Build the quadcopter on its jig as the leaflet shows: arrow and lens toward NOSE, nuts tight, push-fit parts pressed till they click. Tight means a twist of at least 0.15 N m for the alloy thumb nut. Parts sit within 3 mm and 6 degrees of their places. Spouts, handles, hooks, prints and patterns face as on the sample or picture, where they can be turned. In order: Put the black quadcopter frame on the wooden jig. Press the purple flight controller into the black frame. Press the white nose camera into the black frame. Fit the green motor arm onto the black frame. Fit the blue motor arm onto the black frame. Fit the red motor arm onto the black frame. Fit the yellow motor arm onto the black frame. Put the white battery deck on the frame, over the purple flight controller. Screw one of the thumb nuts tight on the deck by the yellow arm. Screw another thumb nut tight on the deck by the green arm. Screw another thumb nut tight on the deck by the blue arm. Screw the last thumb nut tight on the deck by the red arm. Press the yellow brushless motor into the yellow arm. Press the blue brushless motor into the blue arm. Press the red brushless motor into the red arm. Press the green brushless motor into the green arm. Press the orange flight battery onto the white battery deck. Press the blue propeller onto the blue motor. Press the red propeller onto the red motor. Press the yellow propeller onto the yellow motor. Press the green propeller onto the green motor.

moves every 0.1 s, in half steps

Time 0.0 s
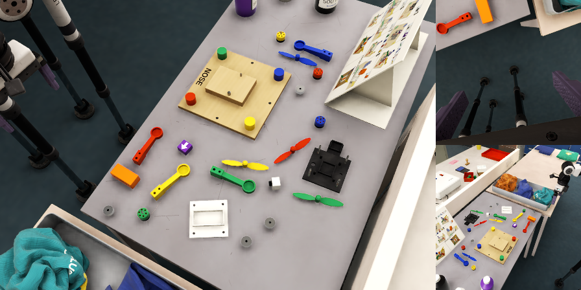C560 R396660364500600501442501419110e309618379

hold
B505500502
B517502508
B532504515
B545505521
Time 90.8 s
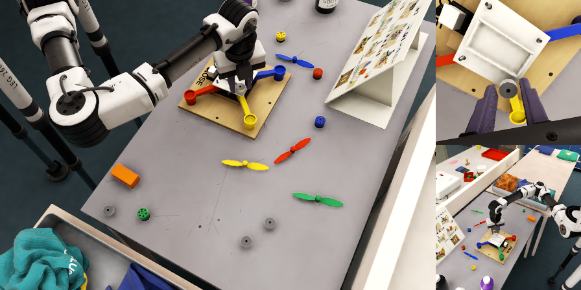C560 R499706406499600501592500539029e427649350

R500502500498384499500
R500500500500384500500e500504500
R500500500500384500500
R500500500500382500500e500502500
R500500500500384500500
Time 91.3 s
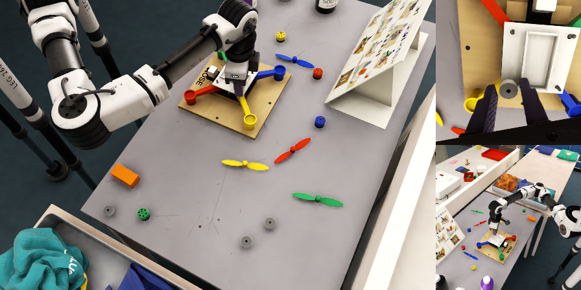C560 R499706406499600501508499600029e427650350

R500500500500396500500e498498499
R500502500500414500470
R500500500500448500500
hold
hold
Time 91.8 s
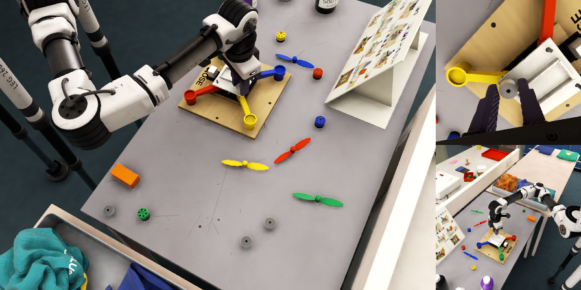C560 R499706406500600501448499585022e427651350

R498500499500500500500
hold
R500500500
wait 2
R500500500500536500500
R500500500500574500500e500498500
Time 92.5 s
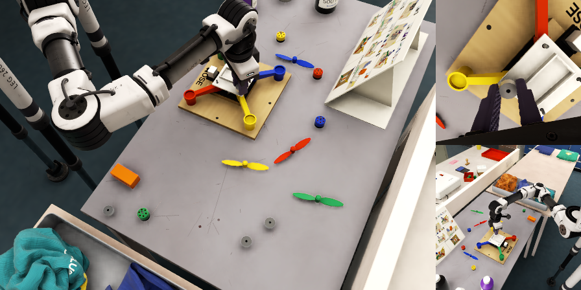C560 R499706406500600501464499593021e427651350

R500500500500598500500
R500500500500610500500e498490499
R500500500500616500500
R500500500500616500500
R500500500500616500500e500494500
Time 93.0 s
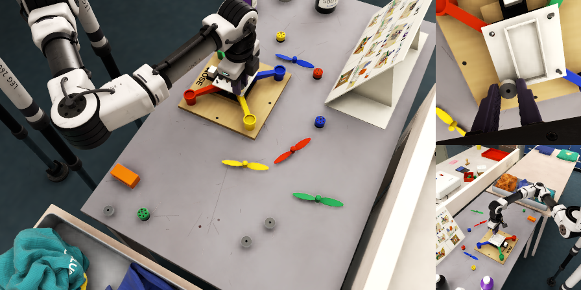C560 R499706406499600500562500579021e427650350

R500500500500618500500
R500500500500618500500e498490499
R502500501500616500500
R502500501500616500500e500492500
R500500500500616500500
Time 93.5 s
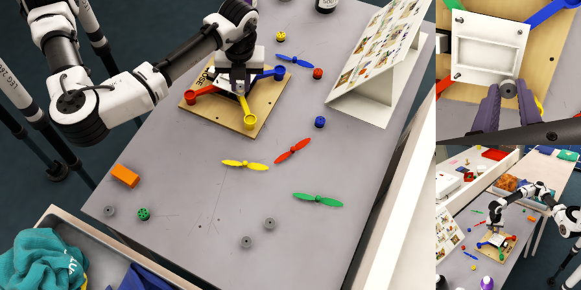C560 R499706406499600500598501481021e427648350

R500500500500616500500e498494499
R500500500500618500500
R500500500500618500500e498494499
R500500500500616500500
R500500500500616500500e496490498
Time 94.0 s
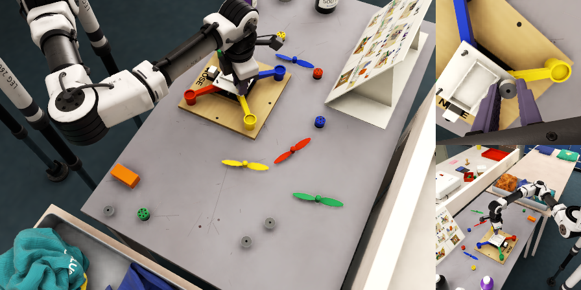C560 R499706406499600501529501404021e427647350

R500500500500618500500
R500500500500618500500e496488498
R500500500500616500500
R500500500500616500500e501486503
R500500500498616499500
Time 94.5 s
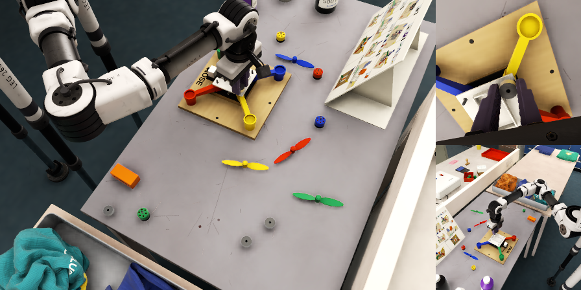C560 R499706406499600501429500430021e427644350

R500500500498616499500
R500500500500616500500e501488503
R501502498500618500500
R500500500500616500500
R500500500500604500500e501486503
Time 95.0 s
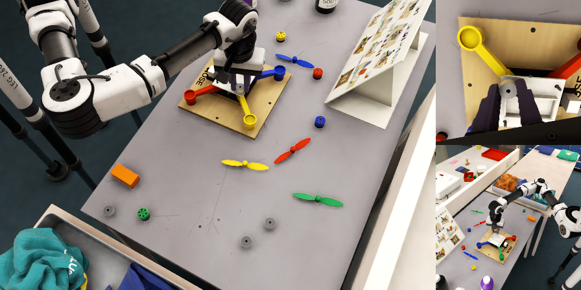C560 R499706406499600501404499529021e427641351

R500500500500588500510
R500500500500552500508
R500500500500518500500
hold
hold
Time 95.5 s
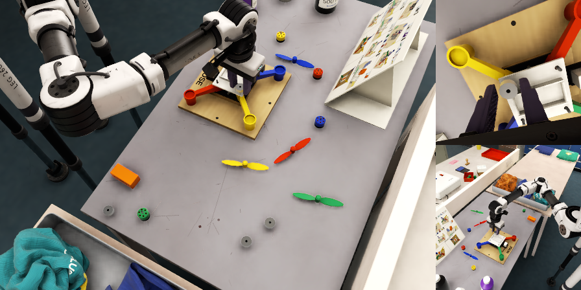C560 R499706406499600501419499558029e427640351

hold
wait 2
R500500500500464500500
R500500500500426500500e499508497
R500500500500402500500
R500502500498390499500e504506502
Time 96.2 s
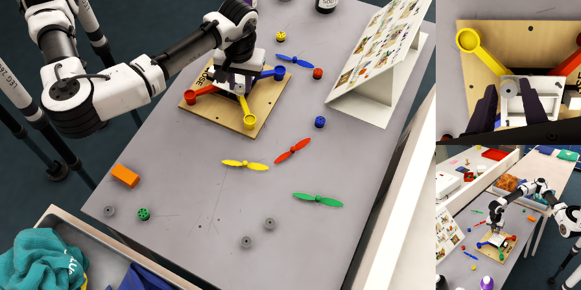C560 R499706406499600501401499516029e427641351

R500502500500384500500
R500500500500384500500
R500500500500384500500e499512497
R500500500500384500500
R500500500500384500500e502506501
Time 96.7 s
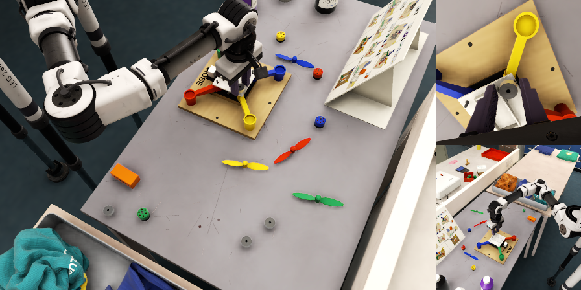C560 R499706406500600501440500420029e427645350

R500500500500384500500
R501498498498382499500e500504500
R501500498498382499500
R500502500499384502500e504504502
R499502502499384502500
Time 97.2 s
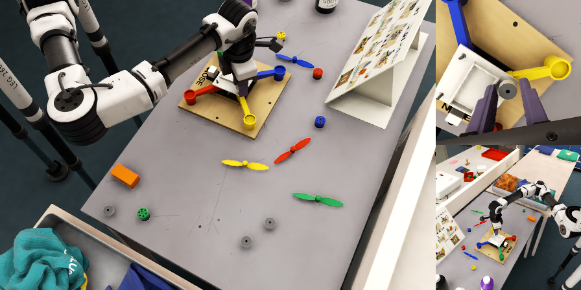C560 R499706405499600501543501410029e427646350

R500500500500384500500e502504501
R500498500500384500500
R500500500500384500500e502504501
R500502500500384500500
R500500500500384500500e500504500
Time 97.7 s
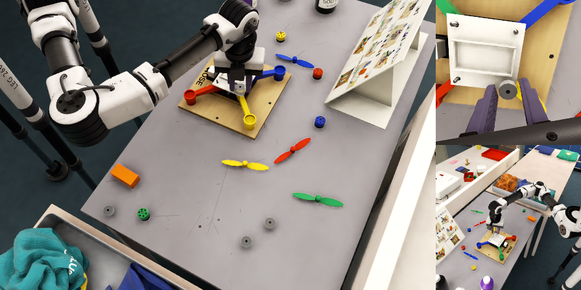C560 R499706406499600500600501496029e427648350

R500498500500382500500
R500500500500382500500e502504501
R500500500500384500500
R500500500500384500500e500502500
R500500500500384500500
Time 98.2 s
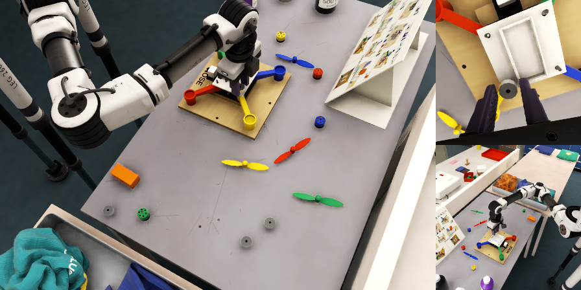C560 R499706406499600501550500587029e427650350

R500500500500384500500e500504500
R500500500500386500500
R500500500500396500500e500504500
R500500500500412500471
R500500500500448500500
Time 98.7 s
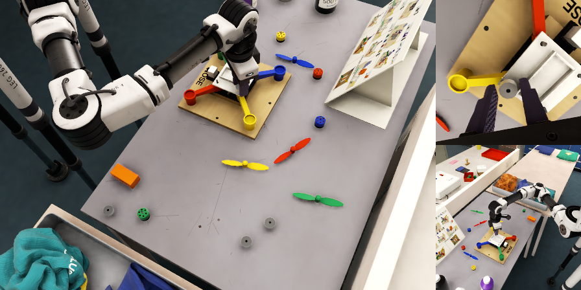C560 R499706406499600500456499590029e427651350

R500500500500482500500
hold
R500500500500500500500
hold
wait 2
R500500500500536500500e498490499
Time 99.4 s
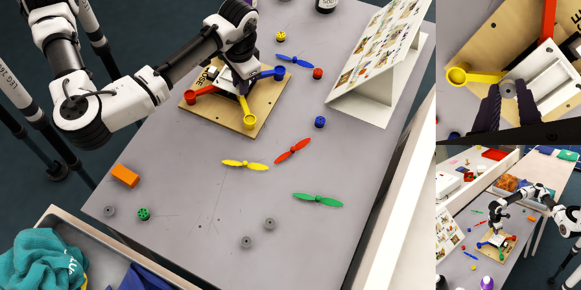C560 R499706406499600500451499587020e428651350

R500500500500574500500
R498500499500598500500
R500500500500610500500e500498500
R500500500500616500500
R500500500500616500500e498492499
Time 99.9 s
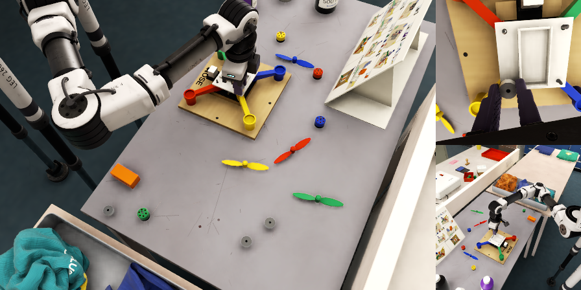C560 R499706406499600500544500590020e427650350

R500502500500616500500
R500502500500618500500e498494499
R500502500500618500500
R500502500500616500500e498496499
R500502500500616500500
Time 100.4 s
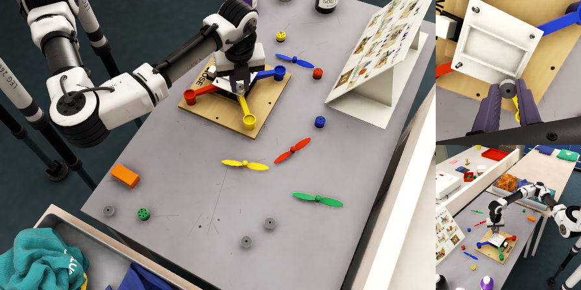C560 R498706406499600501600501503020e427649350

R502502501500616500500e498490499
R502502501500616500500
R500502500500616500500
R500502500500618500500e498496499
R500502500500618500500
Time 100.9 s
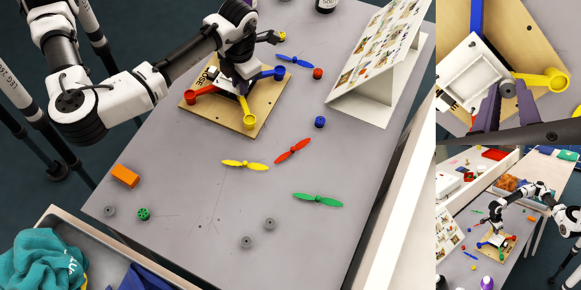C560 R499706406499600501548501413020e427647350

R500502500500616500500e498490499
R500502500500616500500
R500502500500616500500e501486503
R500502500500616500500
R500502500500616500500
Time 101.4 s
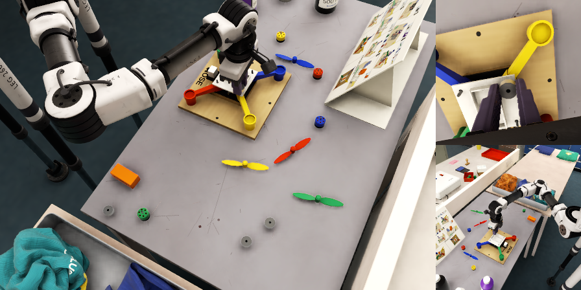C560 R498706406499600501446500416020e427645350

R501502498500618500500e500492500
R501502498500618500500
R500502500500616500500e503488503
R500502500500616500500
R500502500500614500500e501488503
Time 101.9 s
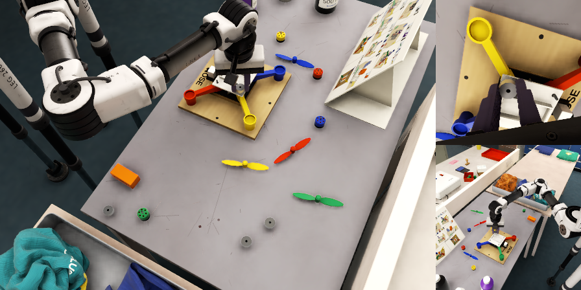C560 R499706406499600501400499509020e427642351

R500502500500604500500
R500502500500588500510
R500502500500552500500
R500502500500518500500
hold
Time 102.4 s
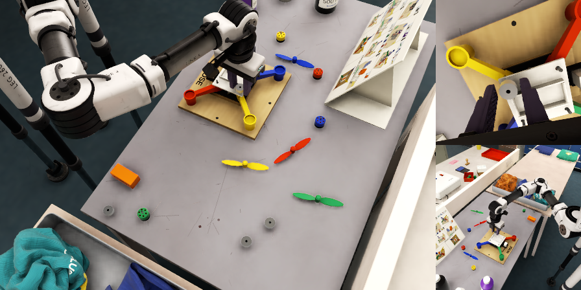C560 R499707405499600501419499558030e427641351

R500498500500500500500
hold
hold
hold
R500500500500464500500e498496499
R500500500500426500500
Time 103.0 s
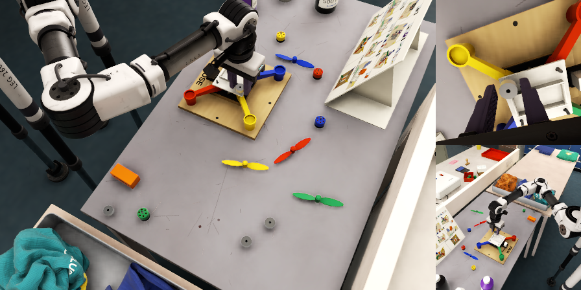C560 R499706405499600501413499550030e427641351

R500500500500402500500e502508501
R500502500500390500500
R500500500500384500500e499512497
R500500500500384500500
R500500500500384500500e504504502
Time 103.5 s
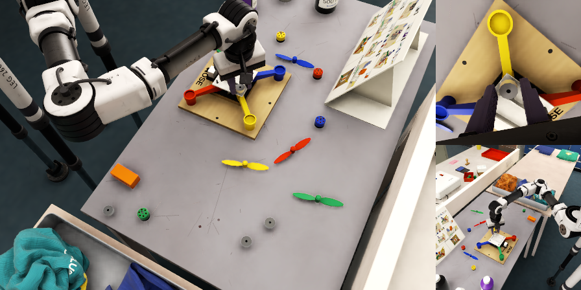C560 R499706405500600501412500453030e427644350

R500502500500382500500
R500500500500382500500
R500500500500384500500e504508502
R500500500500384500500
R500500500500384500500e502504501
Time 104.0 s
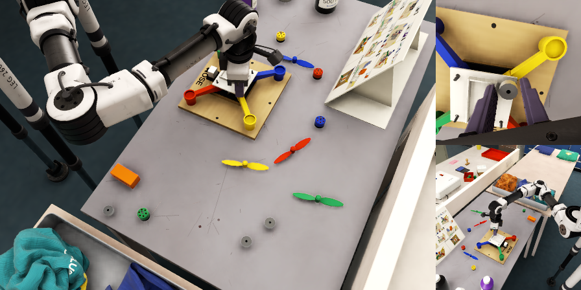C560 R499706406499600501501501400030e427646350

R500500500498384499500
R500500500498384499500e502504501
R500500500500382500500
R500500500500382500500e500502500
R500500500500384500500
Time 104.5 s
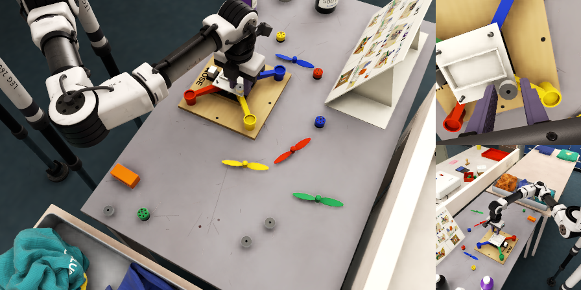C560 R499707406500600501589501455030e427648350

R500500500500384500500
R500500500500384500500e500504500
R500500500498384499500
R500500500498384499500e502504501
R500500500500382500500
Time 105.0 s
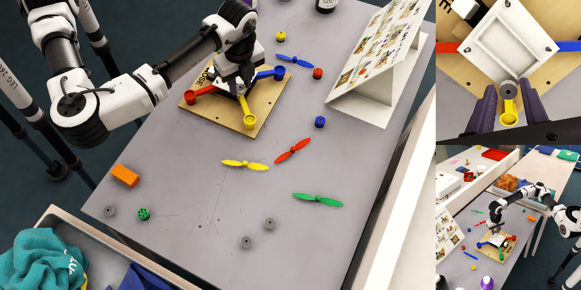C560 R499706406500600500582500557030e427650350

R500500500500382500500e500504500
R500500500500384500500
R500500500500384500500e500500500
R500500500500386500500
R500500500500396500500
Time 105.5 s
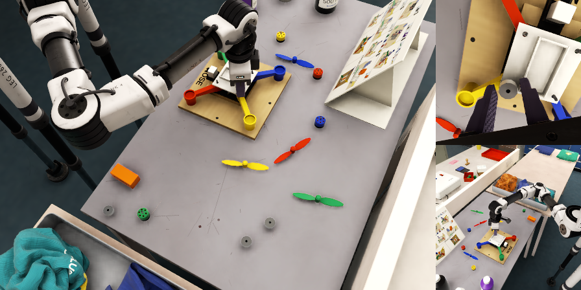C560 R499706406500600501487499599030e427651350

R500502500500412500470
R500500500500448500500
R500500500500482500500
hold
hold
